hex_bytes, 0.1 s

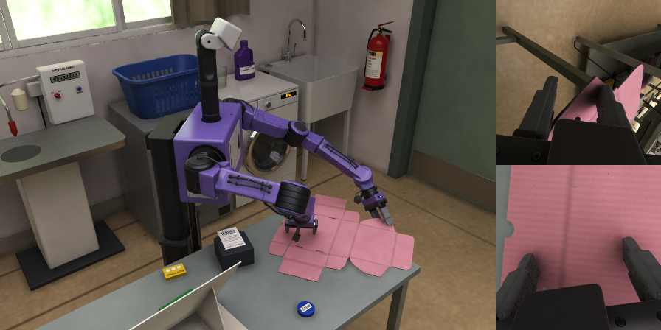R 182 1068 1380, 6 86 50, 99 0 -13, 94. L 532 1091 1437, 36 72 -59, 37 -70 -62, 46. Base. Camera 1889, -1 49 87, 100 3 0

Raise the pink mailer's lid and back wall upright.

80080080080080080000080081B7C47798A28C9A22800800800
